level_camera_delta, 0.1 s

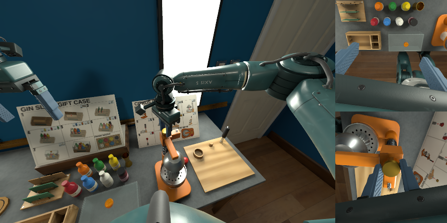R -9 337 315, 1 100 0, -60 0 80, 31. L -338 174 215, 0 100 1, 100 0 6, 110. Base. Camera 617, 0 60 80, 100 0 0

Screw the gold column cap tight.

R499500500500502500469 L500500500 B500500500
